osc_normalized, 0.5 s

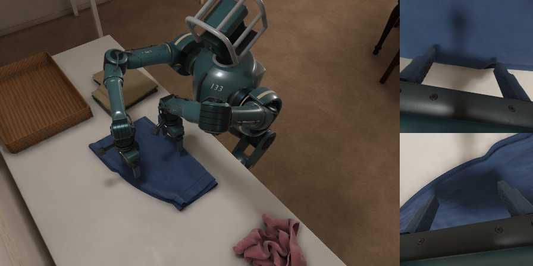R 488 6 847, 1 0 -100, 1 -100 0, 95. L 290 2 846, 0 -1 -100, 1 -100 1, 95. Base. Camera 727 709 1886, -41 -49 -77, -79 62 2

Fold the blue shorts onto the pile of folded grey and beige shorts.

[-0.026, 0.001, -0.237, 0.000, 0.000, 0.000, -0.73, 0.020, -0.001, -0.235, 0.000, 0.000, 0.000, -0.73, 0.000, 0.000, 0.000]
